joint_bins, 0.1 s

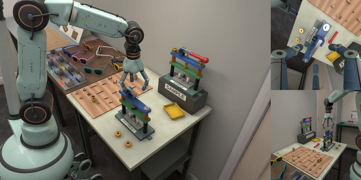R joints 25 -3 106 4 67 -26, 349 -153 242, 0 0 -100, 100 0 0, 80, tips 0 -48 147, 41 24 147, -42 24 146. Torso joints 192. Base. Camera -127 -754 813, 50 61 -61, 78 -63 0

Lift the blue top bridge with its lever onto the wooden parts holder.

128 129 130 128 126 128 148 128 128 128 129 129 128 128 128 128 128 128 128 128
